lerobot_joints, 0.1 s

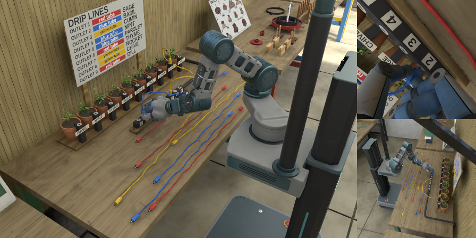R joints 46 -108 46 125 55 -21 -26, 595 106 69, 88 1 -47, -3 100 -4, 3, tips 0 -20 159, -17 0 123, 0 2 150, 23 0 94. Torso joints 550. Base. Camera -228 1054 916, 46 -68 -58, -83 -55 -1
{"j1.pos": 46.4, "j2.pos": -107.8, "j3.pos": 45.7, "j4.pos": 125.4, "j5.pos": 55.1, "j6.pos": -20.6, "j7.pos": -25.6, "grip.pos": 2, "thumb_x.pos": 0.0, "thumb_y.pos": -19.6, "thumb_z.pos": 159.2, "index_x.pos": -17.3, "index_y.pos": 0.0, "index_z.pos": 122.6, "middle_x.pos": 0.0, "middle_y.pos": 2.5, "middle_z.pos": 149.8, "ring_x.pos": 22.6, "ring_y.pos": 0.0, "ring_z.pos": 94.0, "t1.pos": 550.1, "forward.pos": 0.0, "left.pos": 0.0, "turn_left.pos": 0.0}

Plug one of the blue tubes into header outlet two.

{"j1.pos": 45.1, "j2.pos": -105.4, "j3.pos": 44.3, "j4.pos": 125.1, "j5.pos": 52.1, "j6.pos": -19.5, "j7.pos": -28.7, "grip.pos": 0, "thumb_x.pos": 0.0, "thumb_y.pos": -2.6, "thumb_z.pos": 151.0, "index_x.pos": -23.5, "index_y.pos": 0.0, "index_z.pos": 112.7, "middle_x.pos": 0.0, "middle_y.pos": -12.1, "middle_z.pos": 139.0, "ring_x.pos": 23.6, "ring_y.pos": 0.0, "ring_z.pos": 98.4, "t1.pos": 549.9, "forward.pos": 0.0, "left.pos": 0.0, "turn_left.pos": 0.0}
